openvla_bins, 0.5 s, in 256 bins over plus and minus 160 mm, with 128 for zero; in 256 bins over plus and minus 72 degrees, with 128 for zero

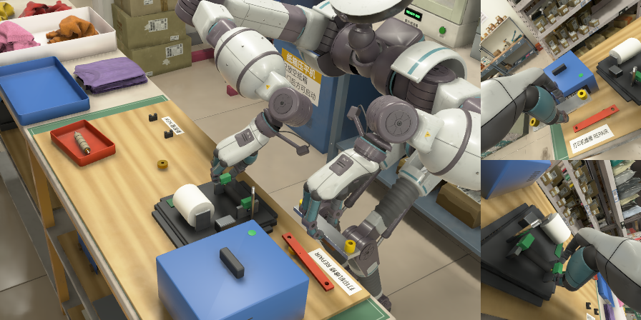R -38 37 1475, -28 54 80, -87 20 -44, 14, tips 20 34 153, 23 82 155, 9 54 79. L 169 126 1193, -3 82 57, 85 -28 45, 25, tips 21 -35 156, 31 -81 157, 4 -81 157. Base. Camera 1815, 3 -82 -57

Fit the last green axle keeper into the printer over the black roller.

129 96 105 128 129 128 53 129 122 129 127 134 128 128 128 134 128 128 128 128 128 128 23 128 128 128 128 128 128 128 128 128 128 128 128
